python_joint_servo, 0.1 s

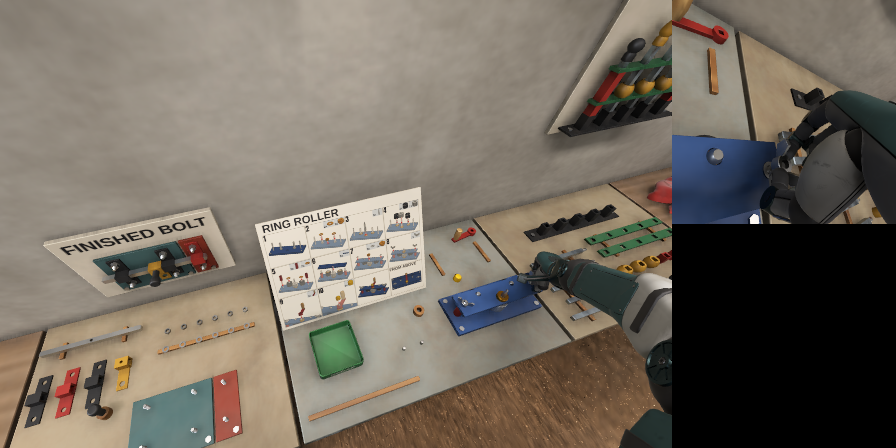R joints -34 49 85 5 -9, 620 396 77, 11 -4 -99, 74 67 5, 5, tips 18 33 106, 19 60 108, 7 45 62. Torso joints 625. Base. Head 66 49. Camera -28 244 773, 27 60 -76, 91 -41 0
arm.servo_j([-0.601, 0.862, 1.485, 0.088, -0.160])
arm.gripper.move(0.005)
arm.move_thumb(0.018, 0.033, 0.106)
arm.move_index(0.019, 0.060, 0.108)
arm.move_middle(0.007, 0.045, 0.062)
torso.move(0.625)
base.move(0.000, 0.000, 0.000)
head.move(1.150, 0.856)

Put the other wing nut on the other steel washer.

arm.servo_j([-0.601, 0.874, 1.481, 0.080, -0.160])
arm.gripper.move(0.000)
arm.move_thumb(0.018, 0.036, 0.104)
arm.move_index(0.019, 0.055, 0.105)
head.move(1.148, 0.856)
